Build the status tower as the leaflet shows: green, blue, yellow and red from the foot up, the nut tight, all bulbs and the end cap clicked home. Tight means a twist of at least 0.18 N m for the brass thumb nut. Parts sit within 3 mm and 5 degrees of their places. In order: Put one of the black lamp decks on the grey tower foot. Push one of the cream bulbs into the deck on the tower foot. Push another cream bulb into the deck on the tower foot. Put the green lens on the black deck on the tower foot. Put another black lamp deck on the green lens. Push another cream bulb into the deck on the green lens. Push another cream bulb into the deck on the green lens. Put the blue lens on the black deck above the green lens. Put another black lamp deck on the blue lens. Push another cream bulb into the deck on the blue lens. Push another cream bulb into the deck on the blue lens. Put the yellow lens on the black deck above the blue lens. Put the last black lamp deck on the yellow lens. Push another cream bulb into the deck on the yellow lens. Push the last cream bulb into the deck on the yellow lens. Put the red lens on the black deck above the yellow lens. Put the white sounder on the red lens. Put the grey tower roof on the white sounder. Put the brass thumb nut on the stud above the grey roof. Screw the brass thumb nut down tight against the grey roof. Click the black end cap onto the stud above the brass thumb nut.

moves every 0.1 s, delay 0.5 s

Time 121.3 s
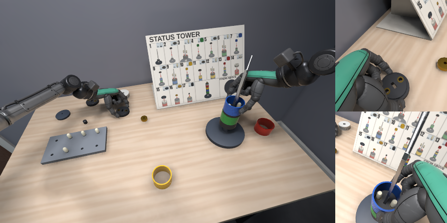C545 R553583343461591488472500596038t516510624i515581625m506545565r490542558l478541552e615552250 L448616373536591481453500412034t516488624i515421625m507456566r490459558l478459553e396558283 E512535

Rm500500504r500501503 L500497500
R500499500m500500503r500500502l500500502 L500492500
R504498501r500500502 L502481500
R509496502l500500502 L505471498
R519493504r500500502 L515465495500499500500
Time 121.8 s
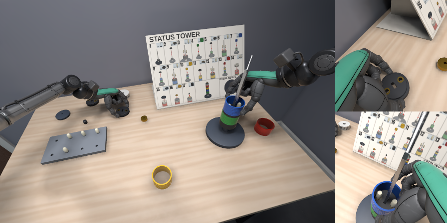C545 R553583343461591488472500596048t516504624i515589625m506544569r490541561l478540554e616552250 L448616373536591481453500412035t516488624i515421625m507455565r490458557l478459552e396558283 E512535

R529491506500501499500t500501500i500498500r500499502l501499501e504492496 L525464492
R537489503501504497500t500507500i500493500e508488492 L535464490500498500500
R542488498501507494500t500512500i500487500 L540465488500497500500
R544488491500510491500t500512500i500487500 L544466486500496499500
